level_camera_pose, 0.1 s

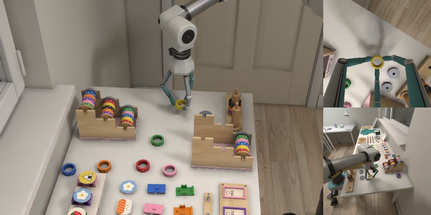R 45 1075 1310, 0 100 0, 99 0 -13, 37, tips 0 -24 198, 22 13 199, -22 13 199. Base. Camera 1115, -1 64 77, 100 2 0
R511769578500600500599500487037t500500500i500500500m500500500 B500500500

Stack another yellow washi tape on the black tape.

R522757576500600500599500487022t500518494i476485491m526485490
